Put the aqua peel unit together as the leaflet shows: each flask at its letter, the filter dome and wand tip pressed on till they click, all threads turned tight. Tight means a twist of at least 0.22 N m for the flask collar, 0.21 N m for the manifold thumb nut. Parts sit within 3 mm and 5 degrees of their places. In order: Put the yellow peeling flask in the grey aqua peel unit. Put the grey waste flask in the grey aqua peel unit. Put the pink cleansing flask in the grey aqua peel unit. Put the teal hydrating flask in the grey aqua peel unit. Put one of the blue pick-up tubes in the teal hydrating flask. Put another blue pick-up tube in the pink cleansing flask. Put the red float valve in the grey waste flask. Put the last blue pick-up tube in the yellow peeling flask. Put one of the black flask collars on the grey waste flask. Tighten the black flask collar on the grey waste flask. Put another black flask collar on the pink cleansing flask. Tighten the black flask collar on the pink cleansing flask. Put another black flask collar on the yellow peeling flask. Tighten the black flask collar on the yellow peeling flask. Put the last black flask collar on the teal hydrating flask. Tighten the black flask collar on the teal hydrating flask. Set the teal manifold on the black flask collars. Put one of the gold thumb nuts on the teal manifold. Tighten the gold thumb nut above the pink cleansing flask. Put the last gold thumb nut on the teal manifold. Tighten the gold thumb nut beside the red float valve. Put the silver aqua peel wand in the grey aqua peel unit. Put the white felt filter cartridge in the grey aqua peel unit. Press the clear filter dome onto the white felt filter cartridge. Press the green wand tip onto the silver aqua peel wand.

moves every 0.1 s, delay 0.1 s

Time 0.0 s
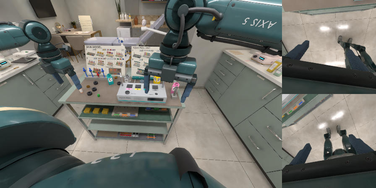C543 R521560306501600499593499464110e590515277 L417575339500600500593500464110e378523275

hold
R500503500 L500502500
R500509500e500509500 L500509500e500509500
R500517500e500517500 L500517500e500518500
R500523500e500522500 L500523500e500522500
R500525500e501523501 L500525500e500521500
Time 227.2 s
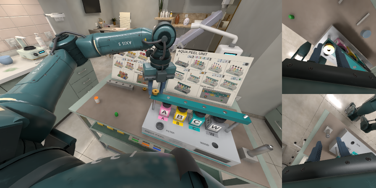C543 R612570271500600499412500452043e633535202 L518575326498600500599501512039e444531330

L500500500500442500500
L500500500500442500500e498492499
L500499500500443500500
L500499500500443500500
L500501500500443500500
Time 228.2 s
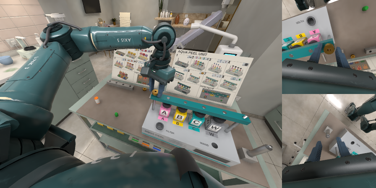C543 R612570271500600499412500452043e633535202 L517575326499600500428499569039e443525329

L500500500500443500500
L500499500500447500481
L501500500499466500500
L500500500
L500500500500498500500
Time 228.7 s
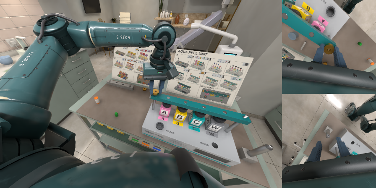C543 R612570271500600499412500452043e634535202 L517575326499600500400499494027e443521328

L500500500500504500500
L500500500500524500500
L500500500500545500490
L500500500500555500500
L500500500500557500500e501506502
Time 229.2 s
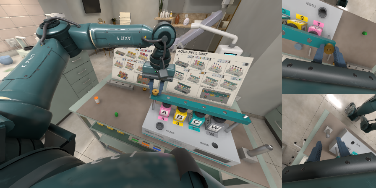C543 R612570271500600499412500452043e633535202 L517575326499600500404499527027e443522328

L500500500500558500500
L500500500500558499500
L500500500500557499500
L500500500500557499500
L500500500500558499500e500505501
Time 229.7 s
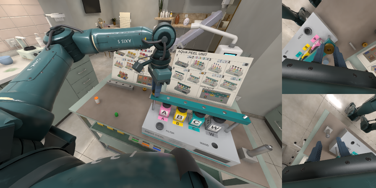C543 R612570271500600499412500452043e633535202 L517575326498600500488500599027e443527329

L500500500500558499500
L500500500500557499500
L500500500500557499500
L500501500500557500500
L500501500500558500500e501505501
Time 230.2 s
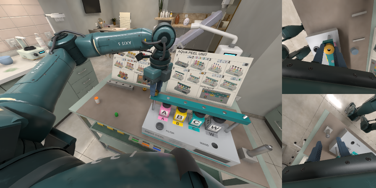C543 R612570271500600499412500452043e633535202 L517575326498600500582501558027e443530330

L500501500500558500500
L500501500500557500500
L500501500499557500500
L500501500499557500500
L500501500500558499500e500503500
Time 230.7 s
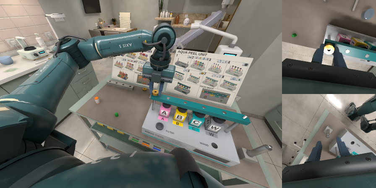C543 R612570271500600499412500452043e633535202 L518576326498600500590502456027e444534331

L500501500500558499500
L500501500500557500500
L500501500500553500500
L500501500499534500500
hold
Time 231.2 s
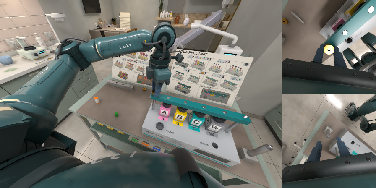C543 R612570271500600499412500452043e634535202 L518575326499600500511501401027e445536331

L500501500500502500500
hold
L500501500499500500512
hold
hold
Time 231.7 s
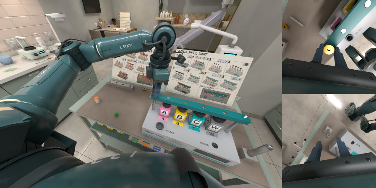C543 R612570271500600499412500452043e633535202 L518575326499600500506500400034e445536331

hold
L500499500500496500500
L500499500500476500500
L500500500501455500500
L500500500500445500500e498492499
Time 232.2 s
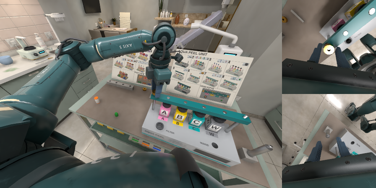C543 R612570271500600499412500452043e633535202 L518575326499600500530500405039e445536331

L500500500500443500500
L500500500500442500500
L500500500500442500500
L500499500500443500500
L500500500499443500500
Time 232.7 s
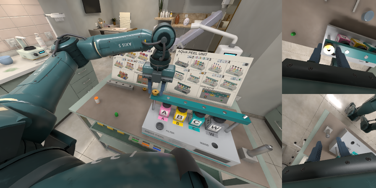C543 R612570271500600499412500452043e633535202 L518575326499600500598501480039e444533330

L500500500499443500500
L500500500500442501500e499493499
L500500500500442501500
L500500500500443500500
L500500500500443500500
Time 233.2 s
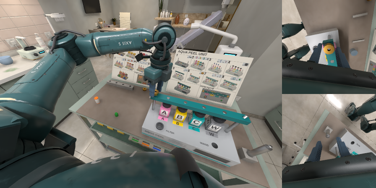C543 R612570271500600499412500452043e633535202 L518575326498600500564501577039e444530330

L500499500500442500500e499491498
L500500500500443500500
L500500500500443500500
L500500500500443500500
L500500500500442500500
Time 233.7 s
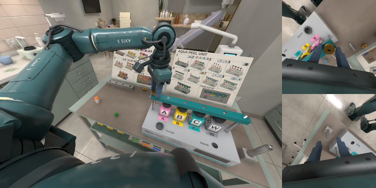C543 R612570271500600499412500452043e633535202 L518575326499600500464500593039e443527329

L500500500500442501500e500491498
L500500500500443501500
L501499500500443500500
L500500500500447500481
L500500500500467500500
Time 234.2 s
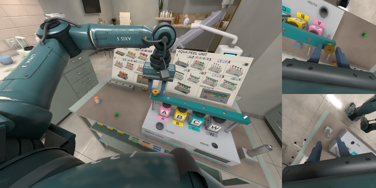C543 R612570271500600499412500452043e633535202 L518575326499600500403499523039e443523328

L500500500500488500500
L500500500500498500500
hold
hold
L500500500500504500500
L500500500500524500490e500500500
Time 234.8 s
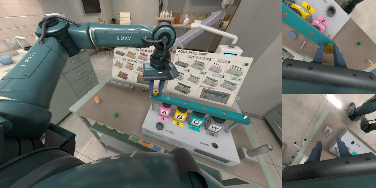C543 R612570271500600499412500452043e634535202 L517575326499600500400499493027e443522328

L500500500500545500500
L500500500500555500500
L500500500500557500500
L500500500500558500500
L500500500500557500500
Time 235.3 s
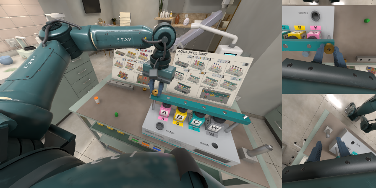C543 R612570271500600499412500452043e633535202 L517575326498600500424499565027e443524329

L500500500500557500500e500505501
L500500500500558499500
L500500500500558499500
L500500500500557500500
L500500500500557500500
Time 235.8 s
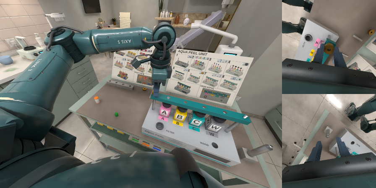C543 R612570271500600499412500452043e633535202 L518575326499600500521500598027e443528330

L500500500500557500500
L500500500500557500500e500504501
L500500500499558500500
L500500500500558500500
L500500500500557500500
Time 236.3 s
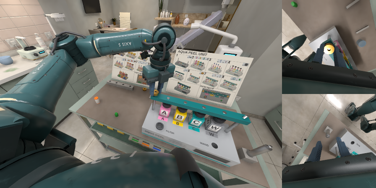C543 R612570271500600500412500452043e633535202 L518576326498600500596501529027e444532330

L500500500499557500500
L500500500500558500500e500502500
L500500500500558500500
L500500500499557500500
L500500500500557500500
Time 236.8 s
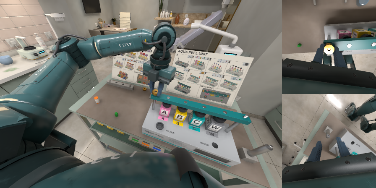C543 R612570271500600499412500452043e633535202 L517575326498600500571501430027e444534331

L500500500500554500500
L500500500499534500500
hold
L500500500500502500500
hold
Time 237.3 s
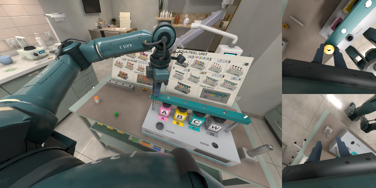C543 R612570271500600499412500452043e634535202 L518575326498600500507501400027e445536331

L500500500499500500512
hold
hold
hold
L500500500500496500500
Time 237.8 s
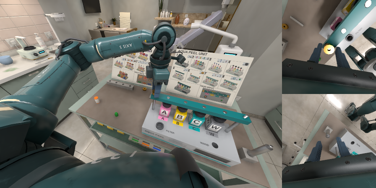C543 R612570271500600499412500452043e633535202 L518575326498600500507500400039e445536331

L500500500500476500500
L500500500500455500500e498493499
L500500500500445500500
L500500500500443500500
L500500500500443500500
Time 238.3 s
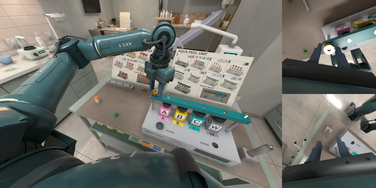C543 R612569271500600499412500452043e633535202 L518575326499600500567501425039e444534331

L500500500500443501500
L500500500500442501500
L501500500500442500500
L500500500500443500500
L499500500500443500500e498492499
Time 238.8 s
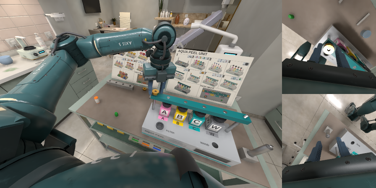C543 R612569271500600499412500452043e633535202 L518575326499600500597501523039e444532330

L500500500500442500500
L500500499500443500500
L500501500500443500500
L500500500500442500500
L500500500500442500500e500491498
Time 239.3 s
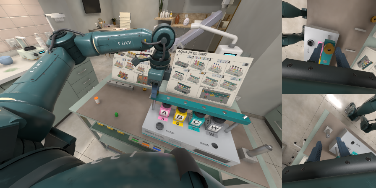C543 R612570271500600499412500452043e633535202 L517576326499600500527500596039e443529330

L500500500500443500500
L500500500500443500500
L500500500500443500500
L500500500500443501500
L500500500500443501500
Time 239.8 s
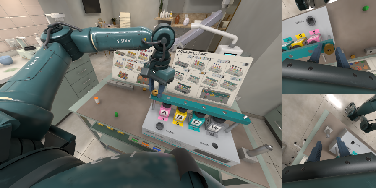C543 R612570271500600499412500452043e633535202 L517576326499600500436499577039e443526329

L501500500500443500500e500489497
L501500500500447500481
L500499500500466500500
hold
L500500500500498500500
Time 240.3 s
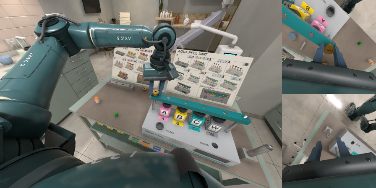C543 R612570271500600499412500452043e634535202 L517576326498600500400498495028e443521328

L500500500500504500500
L500500500500524500500
L500500500500545500490
L500500500500555500500
L500500500500557500500
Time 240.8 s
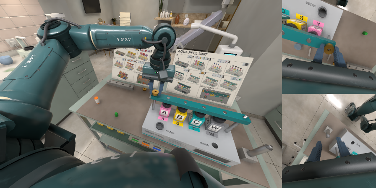C543 R612570271500600499412500452043e634535202 L517576326498600500407499537027e443523328

L500500500500558500500
L500500500500558500500e500504501
L500500500500557500500
L500500500500557500500
L500500500500558499500
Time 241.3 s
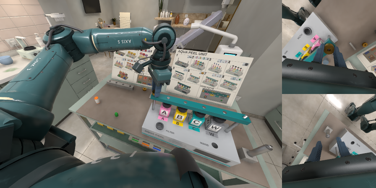C543 R612570271500600499412500452043e633535202 L517576326498600500478499597027e443527329

L500500500500558500500
L500500500500557500500
L500500500499557500500
L500500500499557500500e500505501
L500500500500557500500
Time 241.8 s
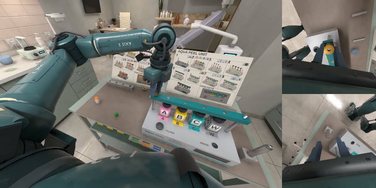C543 R612570271500600499412500452043e633535202 L517576326498600500575501566027e444531330

L500500500500558500500
L500500500499558500500
L500500500499558500500e500502500
L500500500500557500500
L500500500500557500500
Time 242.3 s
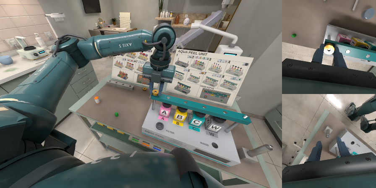C543 R612570271500600499412500452043e633535202 L518576326498600500594502466027e444533330

L500500500500558499500
L500500500500557499500
L500500500500553500500
L500500500499534500500
L500500500499513500500
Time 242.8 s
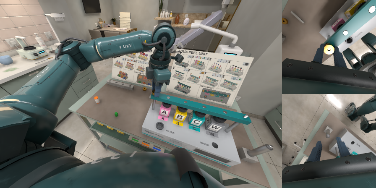C543 R612570271500600499412500452043e634535202 L518575326499600500511501401027e445536331

hold
hold
L500500500500500500512
hold
hold
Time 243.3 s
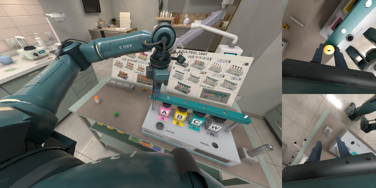C543 R612570271500600499412500452043e633535202 L518575326499600501506501400035e445536331

hold
L500500500499496500500
L500500500499476500500
L500500500500455500500e498493499
L500500500500445500500
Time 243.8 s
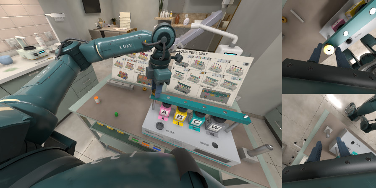C543 R612570271500600499412500452043e633535202 L518575326499600500530500405039e445536331

L500500500500443500500
L500500500500442501500
L500500500500442501500
L500500500500443500500
L500500500500443500500
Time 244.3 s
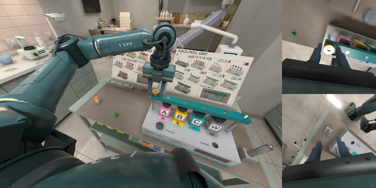C543 R612569271500600499412500452043e633535202 L518575326498600500595502470039e444533330

L500500500500443500500
L500500500500443500500e498492499
L500500500500442500500
L500500500500442500500
L500500500500443500500
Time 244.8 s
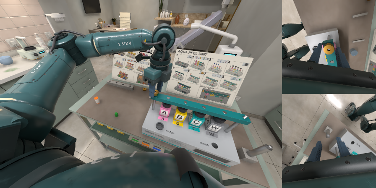C543 R612570271500600500412500452043e634535202 L518576326499600500572501569039e443530330

L500500500500443500500
L500500500500442500500
L500500500500442500500e499491498
L500500500500443500500
L500500500500443500500
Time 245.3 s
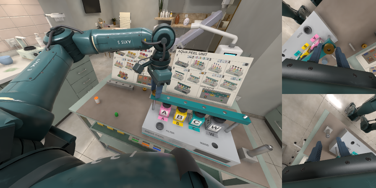C543 R612570271500600499412500452043e633535202 L518576326499600500463500593039e443527329

L500500500500443501500
L500500500500443501500
L501500500500442500500
L500500500500446500481e499489497
L500500500500467500500
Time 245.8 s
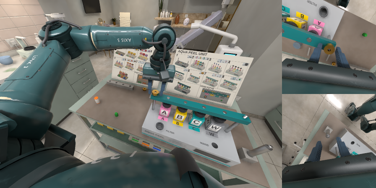C543 R612570271500600499412500452043e633535202 L518576326499600500403499523039e443524329

L500500499500488500500
L500500499
hold
hold
L500500499500505500500
L500500499500524500490
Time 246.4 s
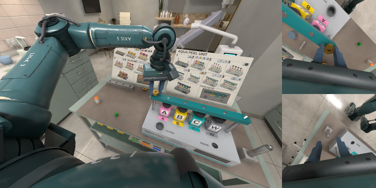C543 R612570271500600499412500452043e634535202 L517576326498600500400498493027e443521328

L500500499500545500500
L500500499500556500500
L500500500500558500500
L500500500500559500500
L500500500500559500500
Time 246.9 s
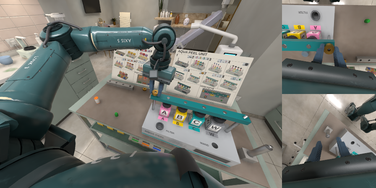C543 R612570271500600499412500452043e633535202 L517576326498600500423499564027e443525329

L500500500500557500500e500505501
L500500500500557500500
L500500500499558500500
L500500500500557500500
L500500500500557500500
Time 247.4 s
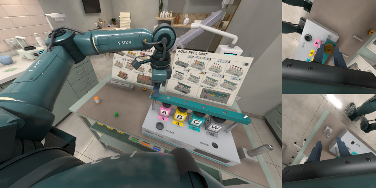C543 R612570271500600499412500452043e633535202 L518576326499600500521500598027e443529330

L500500500499557500500e500504501
L500500500499558500500
L500500500500558500500
L500500500500557500500
L500500500500557500500
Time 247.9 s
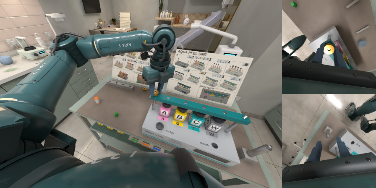C543 R612570271500600499412500452043e633535202 L518576326499600500596501529027e444532330

L500500500500557500500
L500500500500558500500e500502500
L500500500500558500500
L500500500499557500500
L500500500499557500500
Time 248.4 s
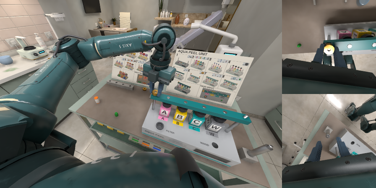C543 R612570271500600499412500452043e633535202 L517576326498600500571501430027e444534331

L500500500500554500500
L500500500500534500500
L500500500499512500500
hold
hold
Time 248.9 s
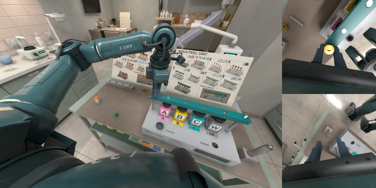C543 R612570271500600499412500452043e634535202 L517576326498600500507500400027e445536331

L500500500500500500512
hold
hold
hold
L500500500499496500500
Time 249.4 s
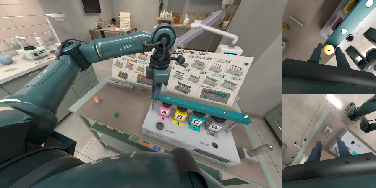C543 R612570271500600499412500452043e633535202 L517576326498600501507501400039e445536331

L500500500499478500500
L500500500500459500500e498493499
L500500500501450500500
L500500500500448500500
L500500500500447500500
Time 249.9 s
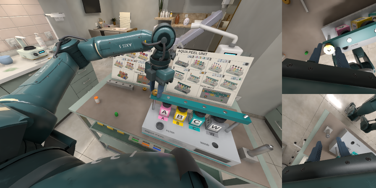C543 R612569271500600499412500452043e633535202 L517575326499600500554501416039e444534331

L500500500500447500500
L500500500500448500500
L500500500500448500500
L500500500500447500500
L500500500500447500500
